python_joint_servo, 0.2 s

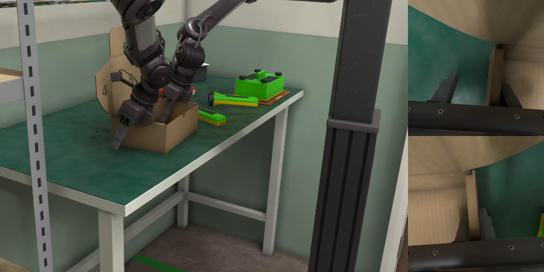R joints 50 34 -98 93 -39 -48 128, 432 -99 22, 36 1 -93, 1 -100 0, 10. L joints 51 37 -100 94 -39 -54 128, 441 144 24, 41 11 -91, 2 -99 -11, 57. Torso joints 857. Base. Camera -152 1157 458, 32 -89 -33, -93 -36 4
right.servo_j([0.881, 0.591, -1.706, 1.622, -0.685, -0.846, 2.233])
right.gripper.move(0.010)
left.servo_j([0.898, 0.643, -1.741, 1.641, -0.677, -0.943, 2.228])
left.gripper.move(0.057)
torso.move(0.857)
base.move(0.000, 0.000, 0.000)

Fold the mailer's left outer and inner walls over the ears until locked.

right.servo_j([0.883, 0.595, -1.706, 1.624, -0.688, -0.851, 2.230])
right.gripper.move(0.050)
left.servo_j([0.890, 0.636, -1.764, 1.654, -0.654, -0.999, 2.217])
left.gripper.move(0.056)
torso.move(0.855)
